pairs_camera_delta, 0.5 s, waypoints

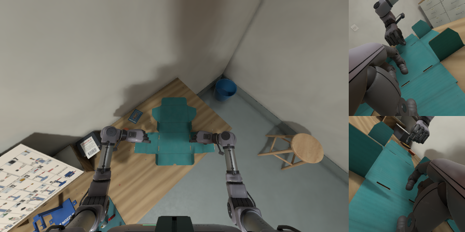R 139 171 831, -36 28 89, -92 -25 -29, 29, tips 15 16 109, 24 76 109, 5 44 74, -11 40 66, -27 37 60. L -188 162 790, 31 35 89, -95 11 29, 28, tips 15 -17 108, 24 -76 109, 5 -44 74, -11 -40 66, -27 -37 60. Base. Head 0 69. Camera 851, 0 -36 -93

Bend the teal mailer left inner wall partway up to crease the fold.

R: position x=+2 y=+6 z=+4 rotation rx=-0.2 ry=-0.8 rz=+0.2 grip=+4 thumb thumb_x=+1 thumb_y=-7 thumb_z=-3 index index_x=+0 index_y=+0 index_z=+0 middle middle_x=+0 middle_y=+0 middle_z=+0 ring ring_x=+0 ring_y=+0 ring_z=+1 little little_x=+0 little_y=+0 little_z=+1 | L: position x=-60 y=+0 z=-3 rotation rx=+0.0 ry=-1.7 rz=+0.6 thumb thumb_x=+0 thumb_y=+1 thumb_z=+0 index index_x=+0 index_y=+0 index_z=+0 middle middle_x=+0 middle_y=+0 middle_z=+0 ring ring_x=+0 ring_y=+0 ring_z=+0 little little_x=+0 little_y=+0 little_z=+0 | base forward=+0 left=+0 turn_left=+0.0 | head pan=-0.1 tilt=+0.0
